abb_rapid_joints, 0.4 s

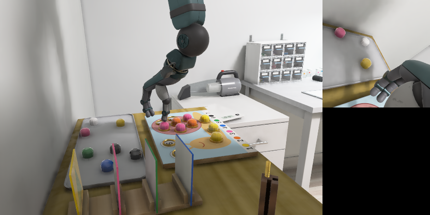R joints 40 82 110 -51 0, 389 -256 850, 2 -1 -100, 77 -64 2, 42, tips 15 18 125, 21 75 125, 4 75 126. Torso joints 919. Camera 323 413 1085, 7 -95 -30, -100 -7 -4
MoveAbsJ [39.9,82.4,110.3,-50.8,0.2], vmax, fine, tool0;
g_MoveTo 42.5;
Set_thumb [15.4,17.7,124.5];
Set_index [21.5,75.1,125.5];
Set_middle [4.4,75.2,125.5];
Set_torso [919.3];

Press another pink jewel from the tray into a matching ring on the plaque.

MoveAbsJ [39.9,84.9,107.7,-50.6,0.1], vmax, fine, tool0;
Set_thumb [15.4,17.6,124.7];
Set_index [21.4,75.8,125.4];
Set_middle [4.4,75.3,125.5];
